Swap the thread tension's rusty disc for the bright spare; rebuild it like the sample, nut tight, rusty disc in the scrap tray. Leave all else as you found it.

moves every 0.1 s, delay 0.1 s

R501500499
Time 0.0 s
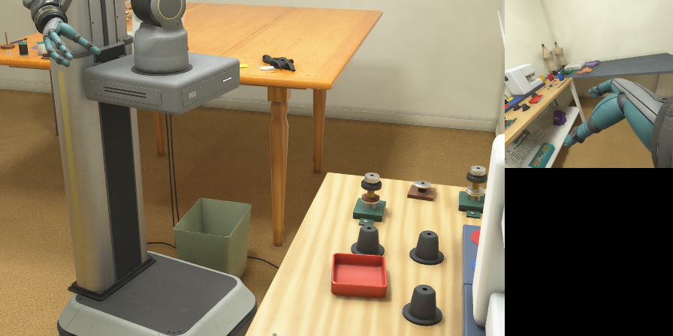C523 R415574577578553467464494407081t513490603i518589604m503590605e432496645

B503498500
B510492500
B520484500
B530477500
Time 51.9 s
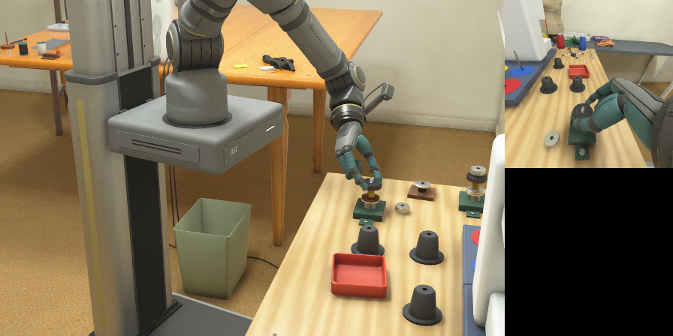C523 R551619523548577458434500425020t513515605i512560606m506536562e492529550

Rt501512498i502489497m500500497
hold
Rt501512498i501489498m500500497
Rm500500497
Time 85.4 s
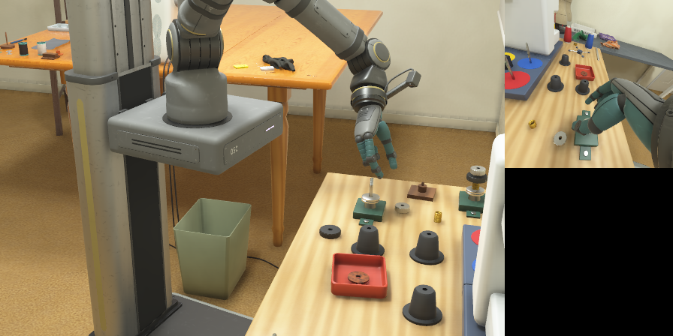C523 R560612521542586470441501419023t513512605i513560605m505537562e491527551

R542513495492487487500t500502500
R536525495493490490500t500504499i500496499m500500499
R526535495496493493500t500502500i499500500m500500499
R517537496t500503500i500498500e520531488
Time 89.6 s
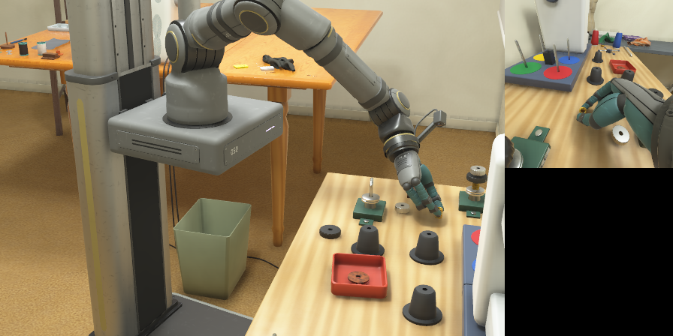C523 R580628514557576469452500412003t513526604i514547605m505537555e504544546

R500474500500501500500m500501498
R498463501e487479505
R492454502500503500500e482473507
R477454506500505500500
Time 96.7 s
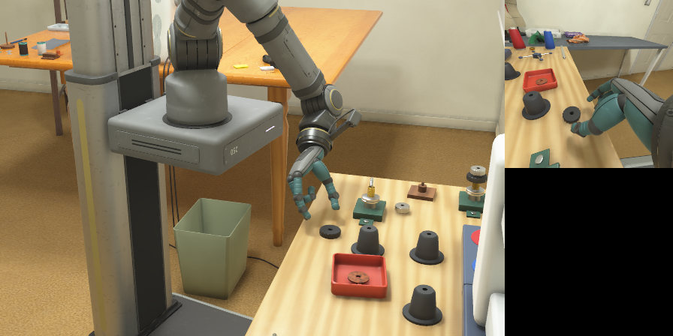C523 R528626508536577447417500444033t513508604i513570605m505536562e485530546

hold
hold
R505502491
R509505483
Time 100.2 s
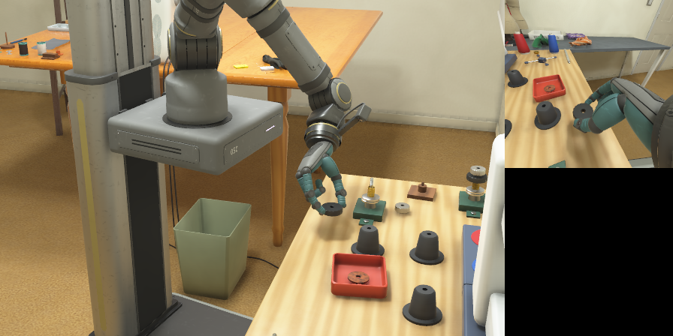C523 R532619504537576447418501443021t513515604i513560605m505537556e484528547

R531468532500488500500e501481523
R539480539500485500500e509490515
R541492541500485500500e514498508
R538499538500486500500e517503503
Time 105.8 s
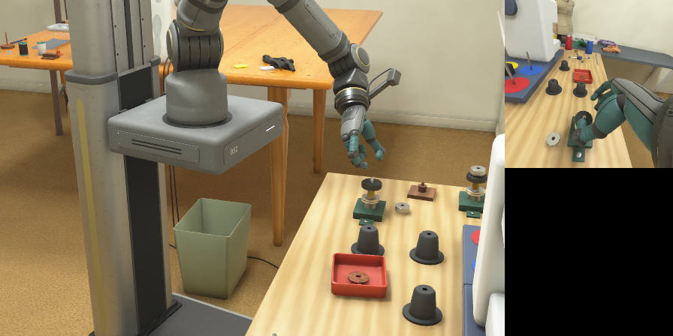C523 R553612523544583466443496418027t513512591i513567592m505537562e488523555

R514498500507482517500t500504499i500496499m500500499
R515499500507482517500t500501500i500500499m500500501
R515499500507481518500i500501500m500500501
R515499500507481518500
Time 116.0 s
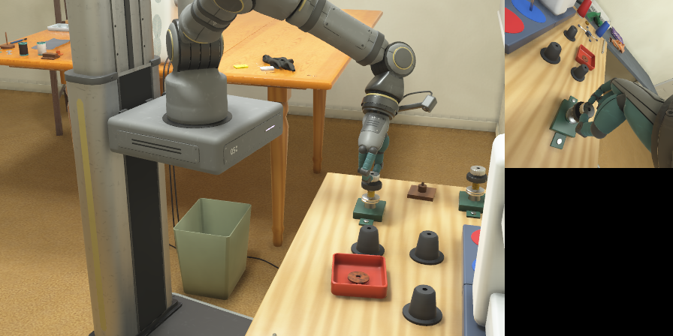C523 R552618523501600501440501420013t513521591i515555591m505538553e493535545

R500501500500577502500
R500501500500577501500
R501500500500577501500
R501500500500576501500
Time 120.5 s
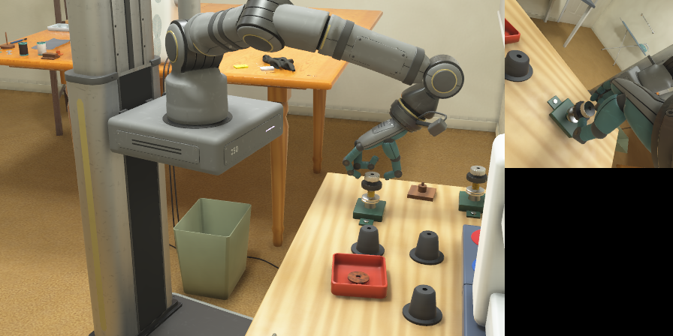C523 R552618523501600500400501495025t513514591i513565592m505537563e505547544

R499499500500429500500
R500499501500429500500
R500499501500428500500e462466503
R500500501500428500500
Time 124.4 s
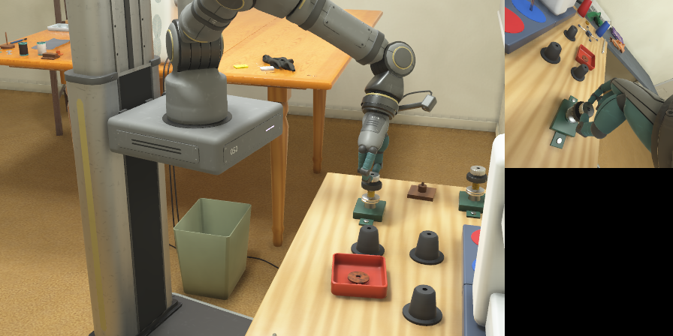C523 R552618523501600501440501420012t513522591i515555592m505537554e493535546

R501501500500572501500
R501501499500572501500
R501501499500573501500
R500501499501573501500
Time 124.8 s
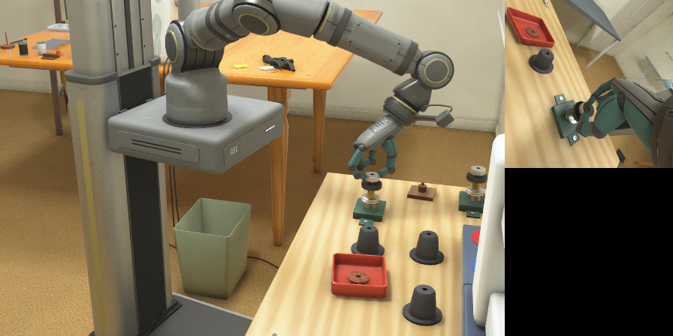C523 R552618523501600500401501485012t513522591i515555592m505537553e504545545

R500501499501573501500
R500501498501572501500
R500501498500572501500
R500502498500572501500e469509479
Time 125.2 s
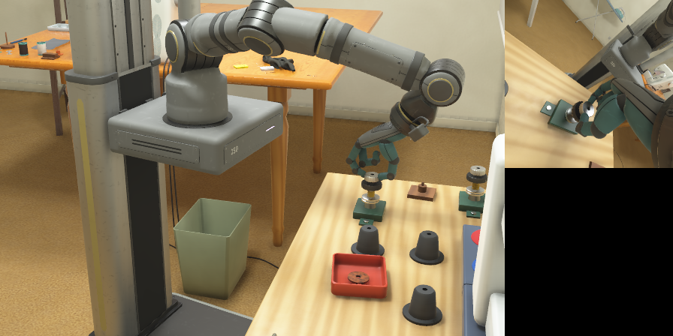C523 R552618523500600500426500567012t514522591i515556592m505537553e505555541

R500502498501573501500e453509473
R499502498501573500500e439511469
R499502498501573500500e428514471
R499501498501573500500e423513477
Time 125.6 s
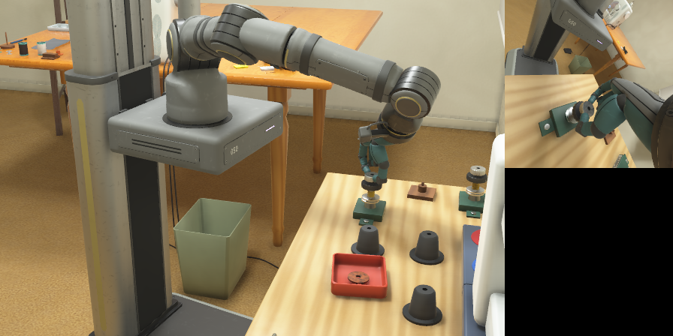C523 R552619523500600499494501600012t513522590i515556591m505537553e489557533

R499500498501573500500e421508486
R499500498501573499500
R499500498501572499500e434483505
R499500499501565498500
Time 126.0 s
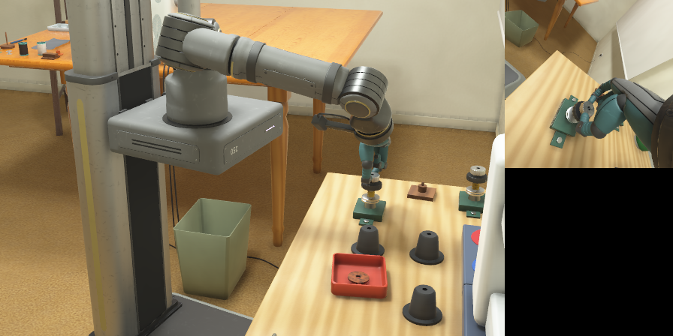C523 R552619523499600499559501581012t514522590i515556591m505537553e472558530

R499500499501555498500
R499500499501537499500
R499500499501521499500
hold
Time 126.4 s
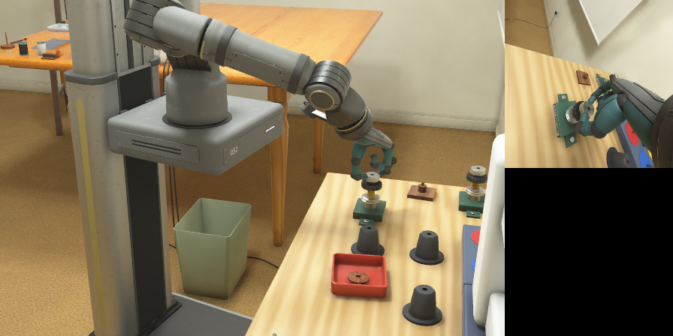C523 R552619523500600500593500536012t514522590i515556592m505537553e458548534

hold
hold
hold
R499500500500499500500t502506498i501493498m500501499
R499500500500498500500t500502499i500497499m500501500
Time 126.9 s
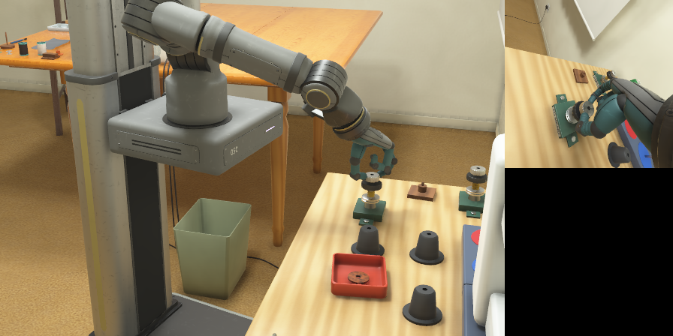C523 R552619523500600500594500533012t514522590i515556592m505537553e458547534

R499500500500497500500t500499500i500501500m500499500
R499500500500496500500t500498500i500501500m500499501
R500500499500491500500t500497500i500502500
R500500499500484500500t500497500i500502500
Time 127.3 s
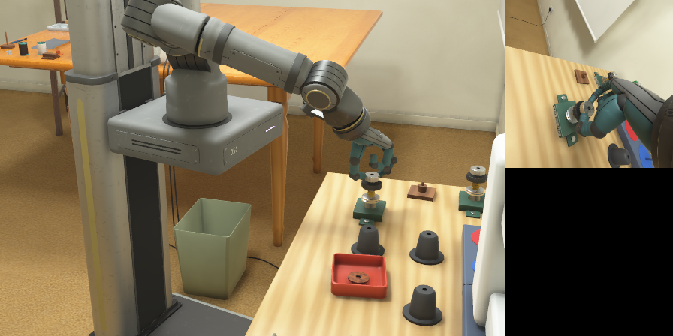C523 R552619523500600500593500538014t514521590i515558592m505537554e458549534

R500500500500471500500t499494500i499505499m500500501
R500500500500459500500t499494500i499508499m500500505
R501501500500446500500i499505499
R501501500500437500500m500500505
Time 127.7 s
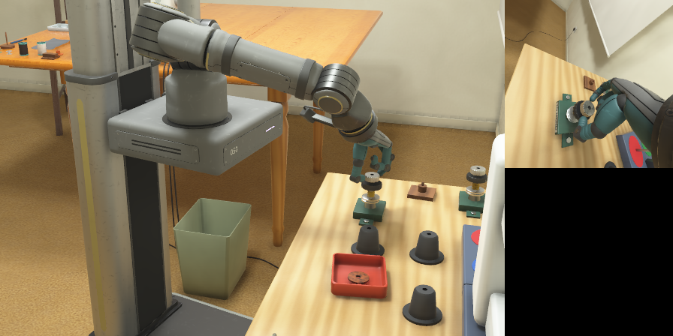C523 R552619523500600500577500564023t513515590i514565591m505536557e461554531

R500501500500432500500m500500504
R500500501500430500500m500500503
R500499501500429500500m500500502
R500499501500429500500
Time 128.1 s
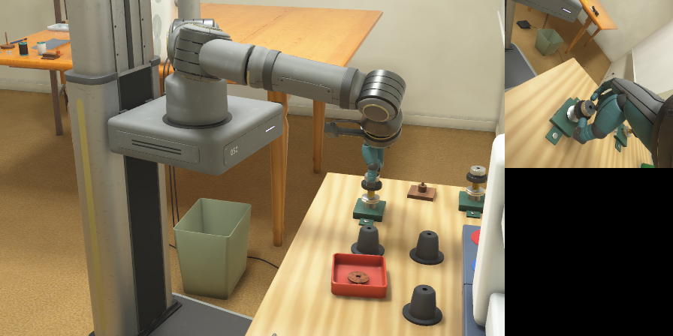C523 R552619522500600500514500599025t513514590i513565591m505536561e478563529

R500499501500428500500
R500499501500428501500e551492524
R501499501500428501500e543480526
R501498500499428501500e532469525
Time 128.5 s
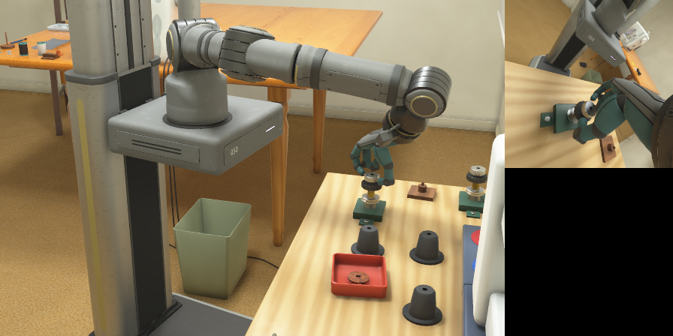C523 R552619523501600500440500580025t513514590i513565591m505536562e497564535

R501498499499429500500e520463523
R500498499499429500500e511459520
R499498499500429500500
R499499500500428501500
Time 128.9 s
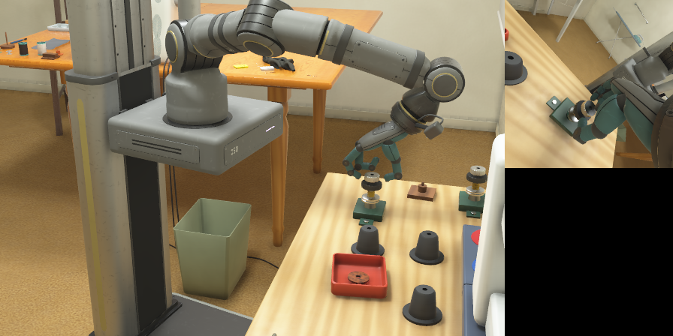C523 R553619523501600500401501515025t513514590i513565591m505536562e506554542

R498499500500428501500
R499499500500428501500
R500499500500429500500
R500499501500429500500
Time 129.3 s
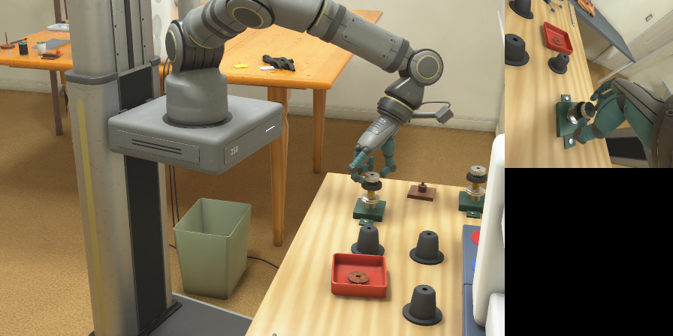C523 R552619522500600500419501441025t513514590i513565591m505536562e501542545

R500499501500429500500
R499500501500429500500
R499500501499429500500e451474506
R499500502500430500500
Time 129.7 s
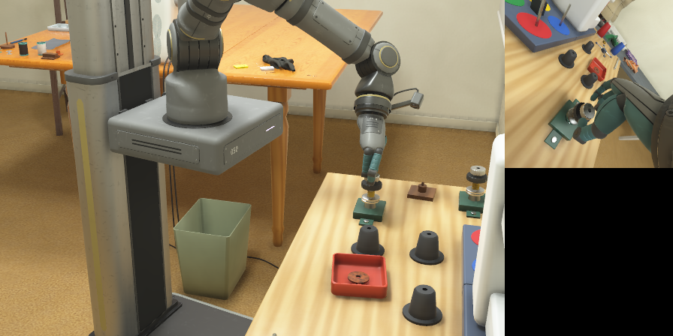C523 R552619522500600501484501401025t513514590i513565591m505536562e489531547

R499500502500436500500
R499499502500446500500
R500499501500463499500e474496501
hold
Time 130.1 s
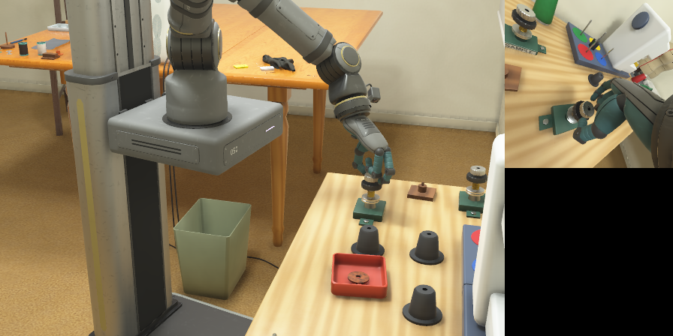C523 R552619523499600500549501413025t513514590i513565591m505536562e475525548

hold
R500500500
hold
hold
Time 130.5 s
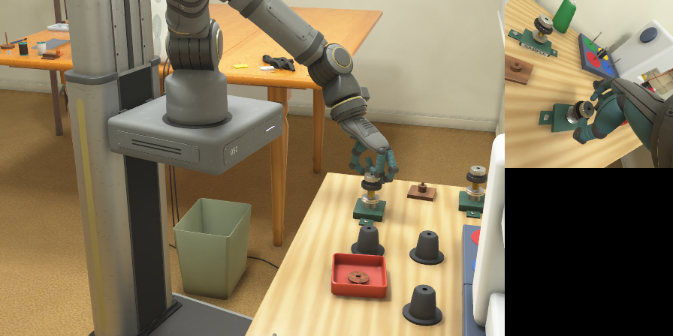C523 R552619523500600500559500419025t513514590i513565591m505536562e471525548

Rt500502500i500498500
Rt501504500i501495500
hold
Ri500495500
Rt500502500i500495500
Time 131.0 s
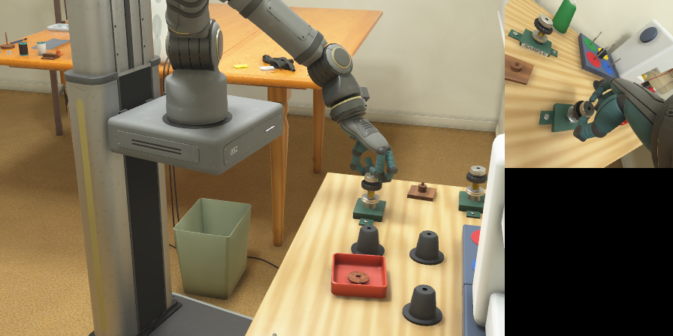C523 R552619523500600501559500419019t514517590i514560591m505536562e471525548

hold
Rt500503500i500496500
Rt501503500i500500501
Rt501503500i500501500
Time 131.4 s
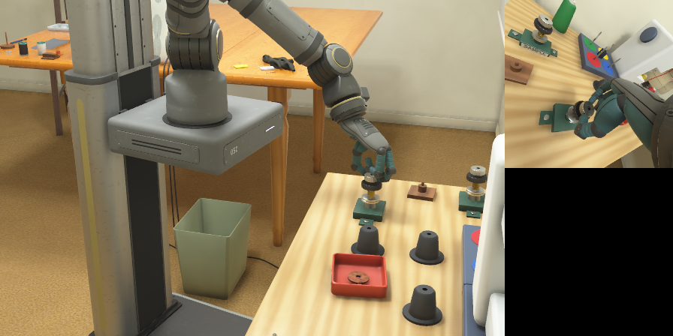C523 R552619523500600501559500419014t514520590i514557592m505536562e471525548

Rt501503500
Rt500500499i501497499
Rt500503499i501493498m500500498
Rt500507498i501491497m500500497
hold
R500500500500501500500t501508497i502491497m500500497
R500500500500508500500
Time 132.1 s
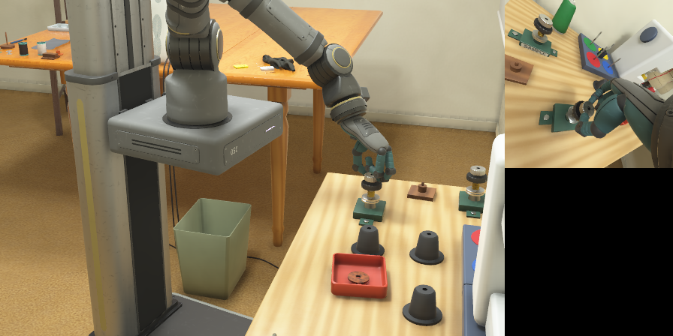C523 R552619523500600501559500419012t514522590i514556591m505536559e471525548

R500500500500517500500m500500497
R501500500500530501500
R501500500500542501500e530507497
R501501500500555501500m500500498
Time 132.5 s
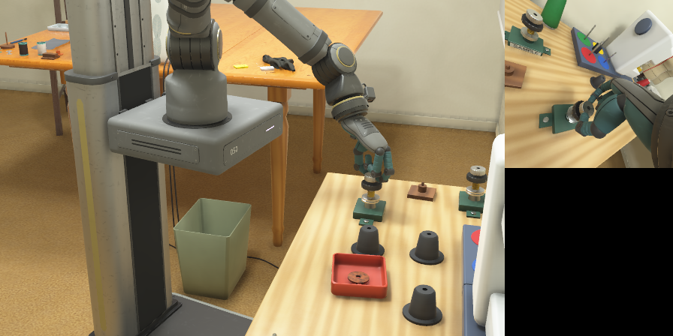C523 R552619523500600501541500409011t514522590i515556591m506536556e477526548

R501501500500564500500
R501501500500569500500e548525493
R501501500500571501500m500501498
R501501500500572501500
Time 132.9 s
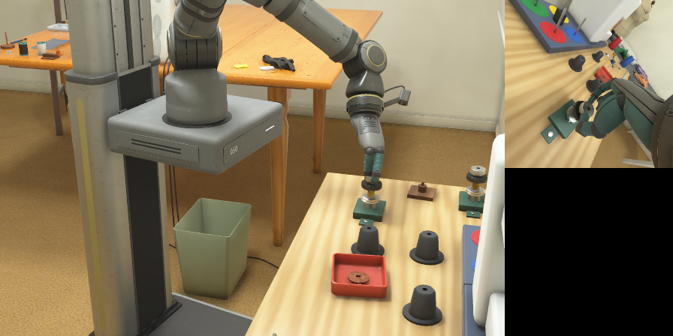C523 R552619523501600501484501401011t513522590i515556591m506536554e487530547

R501501500500572501500
R500501499500572501500
R500501499500572501500
R500501499500572501500e524539494
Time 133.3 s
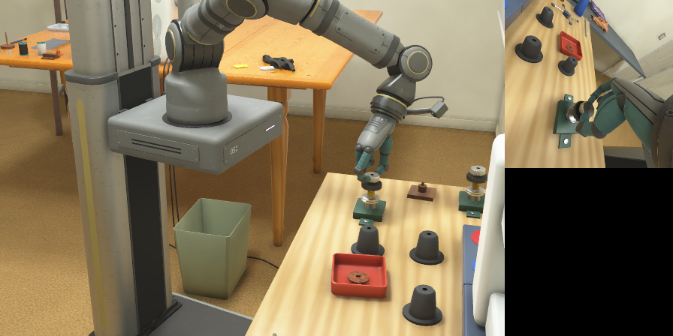C523 R552618523501600500414501449012t513522590i515556592m506537553e502542545

R500501499501572501500
R500501499501572501500
R500501499501573501500
R500501499500573501500t503508497
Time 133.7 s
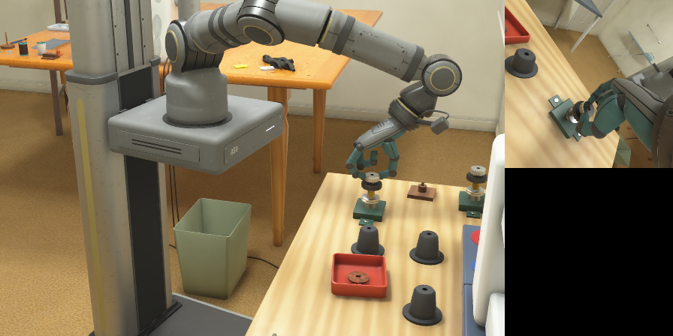C523 R552618523500600500401500515012t514522590i515556592m506537553e506551544

R500501498500573500500
R499501498500572500500e469506479
R499502498501573500500e454505474
R499502498501573500500e440508471
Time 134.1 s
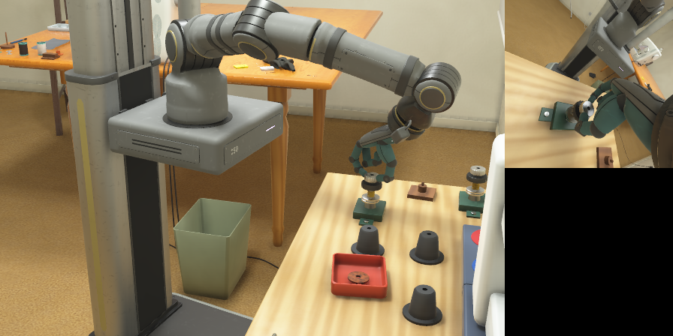C523 R552619523500600499440501580012t515522590i515556592m506537553e503555540

R499501498501573500500e429511472
R499501498501573500500e423513477
R499500498501573500500e422509485
R499500498501573499500
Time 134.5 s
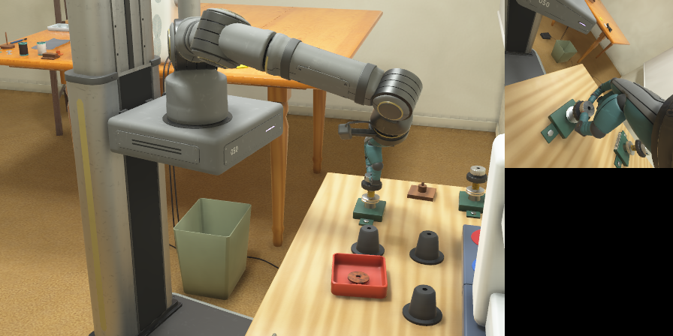C523 R552619523499600499514501599012t515522590i515556591m506537553e483558531

R499500499501572499500
R498500499501565498500
R498500500501555498500e464467515
R498500500501537499500
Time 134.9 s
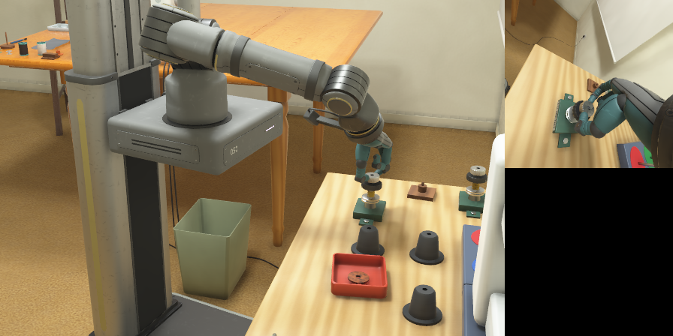C523 R552619523499600500583501555012t515522590i515556592m506537553e460551532

R499500500501521499500
R499500500
hold
hold
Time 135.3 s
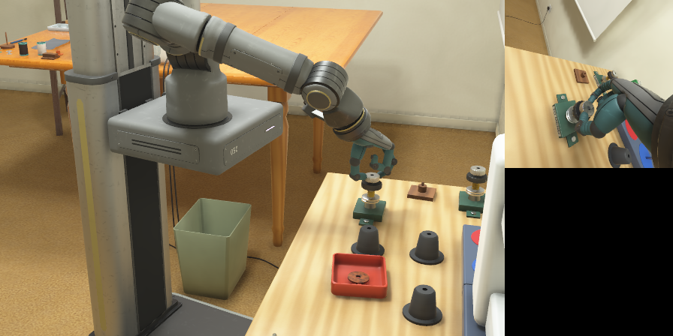C523 R552619523500600501594500534012t515522590i515556592m506537553e458547534

hold
R499500500499499500500t501506498i500493497
R499500500499498500500t500502499i500497499
R499500500499497500500t500499500i500501500
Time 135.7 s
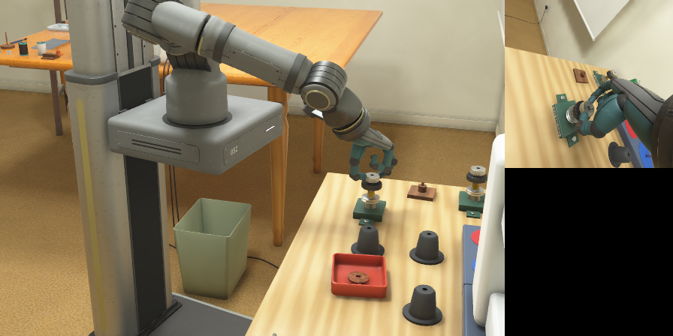C523 R552619523500600501594500533012t515522590i515556592m506537553e458547534

R500500500500495500500t500498500
R500500500500491500500t500497500i501502500
R500500500500484500500t500497500i500502500
R500500499500471500500t499495500i499506499m500500501
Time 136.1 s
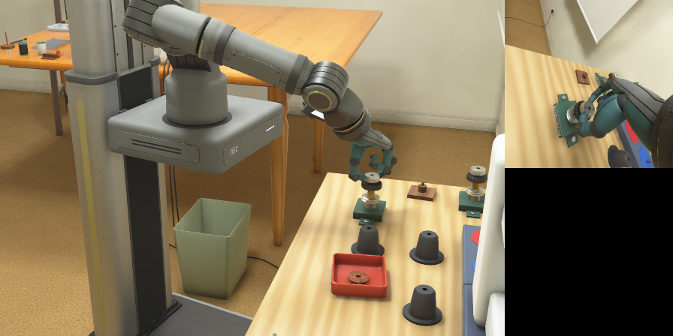C523 R552619523500600500592500539015t515520590i515559592m506537553e458548534

R500500499500459500500t499494500i499507499m500499505
R501500499500446500500i499505499m500500505
R500500500500437500500i499502500m500500505
R500500501500432500500m500500505
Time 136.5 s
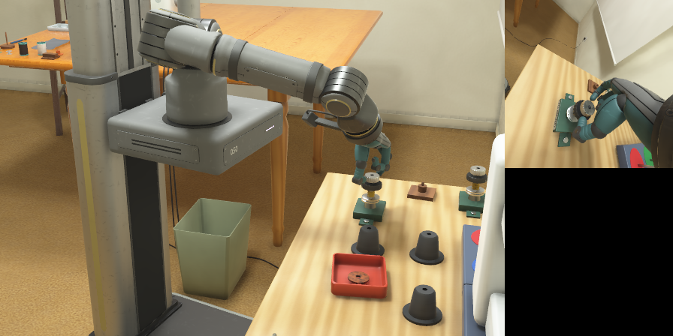C523 R552619523500600500565500576024t514514590i514565591m506537557e464557530

R500501501500430500500
R500500501500429500500m500500503
R500500501500429501500t499500500
R500499501500428501500
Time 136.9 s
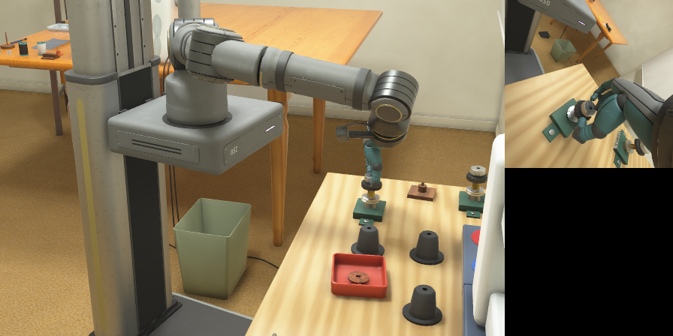C523 R552619523501600500485500599025t514514590i513565591m506537562e489564531

R500499501500428501500e552493524
R501498501499428501500e542481525
R501498500499429501500e531470525
R501498500499429500500e520462523
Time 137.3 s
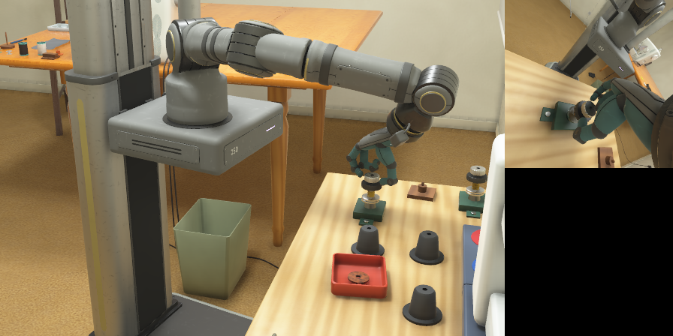C523 R552619523501600500420501560025t513514590i513565591m506537562e503560539

R499498499500429501500
R499499499500428501500
R499499499500428501500
R499499500500428500500
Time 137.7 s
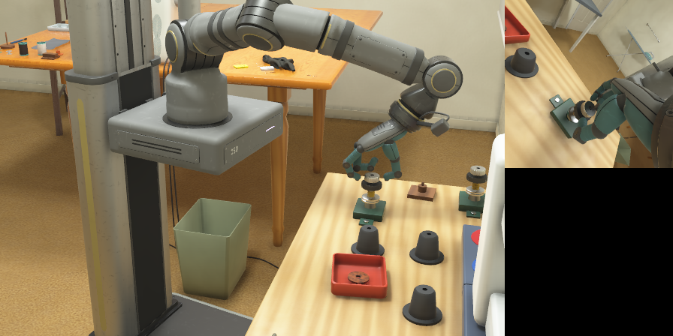C523 R552619523500600500401500486025t513514590i513565591m506537562e504549543

R500499500500429500500
R499499500500429500500
R500499501500429500500e462467502
R499499501500428500500
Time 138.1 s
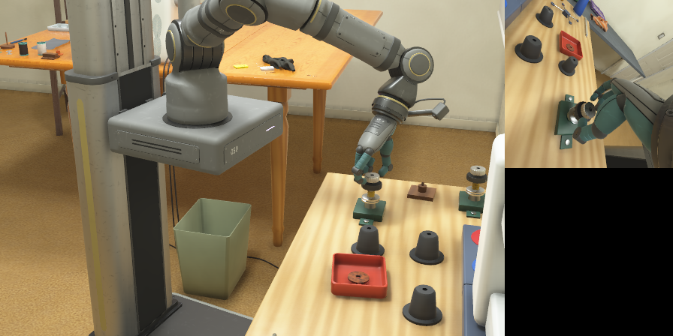C523 R552619522501600500432501427025t513514590i513565591m506537562e498540544

R500500501500428500500
R499500501499428500500e450476503
R499500502499430500500
R499500502499437500500
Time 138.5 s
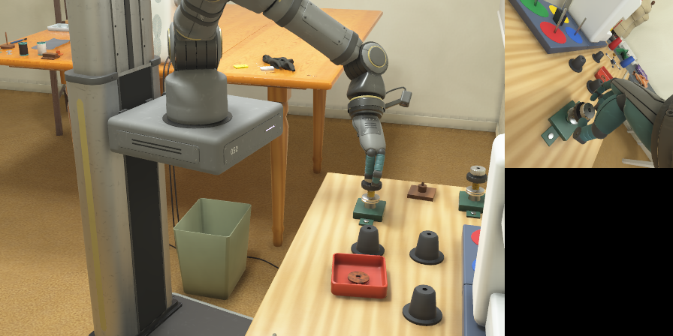C523 R552619522500600500503500400025t513514590i513565591m506537562e484531545

R499499502500446500500e460494502
R500499501500464500500
hold
hold
